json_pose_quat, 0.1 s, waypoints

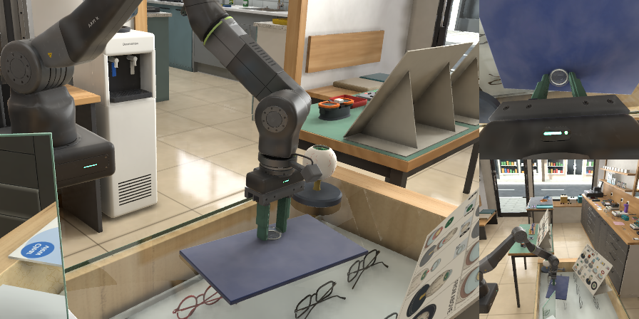R 640 194 823, 0 0 -100, 0 -100 0, 40. Camera 1195 -416 1264, -69 64 -35, 67 74 4
{"arm": {"position": [0.640, 0.194, 0.823], "rotation": [0.001, 1.000, 0.001, 0.000], "gripper": 0.040}}

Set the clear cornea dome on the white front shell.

{"arm": {"position": [0.640, 0.194, 0.838], "rotation": [0.000, 1.000, 0.000, 0.000], "gripper": 0.037}}
